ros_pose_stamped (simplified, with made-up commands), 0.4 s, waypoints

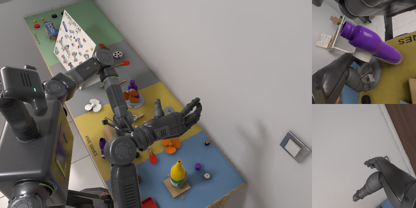R 455 -5 575, 37 90 -24, 92 -31 24, 96, tips 15 -12 123, 21 106 124, 4 106 125, -13 107 122, -28 104 102. L 248 116 19, 21 -13 -97, 50 87 -1, 62, tips 15 -7 124, 24 -84 125, 6 -84 125, -10 -43 56, -22 -42 51. Base. Camera 345 -496 1168, 6 64 -77, 100 -10 0
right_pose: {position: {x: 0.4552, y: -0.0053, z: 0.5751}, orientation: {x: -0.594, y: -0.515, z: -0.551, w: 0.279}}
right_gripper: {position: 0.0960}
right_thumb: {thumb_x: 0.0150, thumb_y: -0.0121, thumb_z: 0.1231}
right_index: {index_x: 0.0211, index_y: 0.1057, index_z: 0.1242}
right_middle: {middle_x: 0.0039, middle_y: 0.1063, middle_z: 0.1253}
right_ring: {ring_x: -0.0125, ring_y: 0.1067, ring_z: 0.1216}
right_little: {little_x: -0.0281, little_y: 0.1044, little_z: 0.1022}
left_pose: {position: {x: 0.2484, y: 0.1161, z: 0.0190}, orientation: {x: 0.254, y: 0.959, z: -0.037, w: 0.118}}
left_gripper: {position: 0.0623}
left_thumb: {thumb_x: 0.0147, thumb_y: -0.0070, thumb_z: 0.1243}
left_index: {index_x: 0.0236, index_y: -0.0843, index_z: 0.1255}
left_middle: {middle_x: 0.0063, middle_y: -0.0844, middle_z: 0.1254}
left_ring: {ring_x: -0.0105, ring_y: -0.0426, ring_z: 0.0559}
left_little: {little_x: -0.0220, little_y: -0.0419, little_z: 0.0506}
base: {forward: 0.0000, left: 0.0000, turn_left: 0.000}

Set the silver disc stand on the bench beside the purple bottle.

right_pose: {position: {x: 0.4555, y: -0.0043, z: 0.5750}, orientation: {x: -0.595, y: -0.516, z: -0.550, w: 0.277}}
right_thumb: {thumb_x: 0.0149, thumb_y: -0.0120, thumb_z: 0.1231}
left_pose: {position: {x: 0.2484, y: 0.1161, z: 0.0210}, orientation: {x: 0.255, y: 0.960, z: -0.030, w: 0.114}}
left_gripper: {position: 0.0661}
left_thumb: {thumb_x: 0.0149, thumb_y: -0.0047, thumb_z: 0.1243}
left_index: {index_x: 0.0238, index_y: -0.0865, index_z: 0.1255}
left_middle: {middle_x: 0.0063, middle_y: -0.0867, middle_z: 0.1257}
left_ring: {ring_x: -0.0107, ring_y: -0.0429, ring_z: 0.0557}
left_little: {little_x: -0.0216, little_y: -0.0419, little_z: 0.0504}
base: {forward: -0.0007, left: 0.0005, turn_left: 0.000}
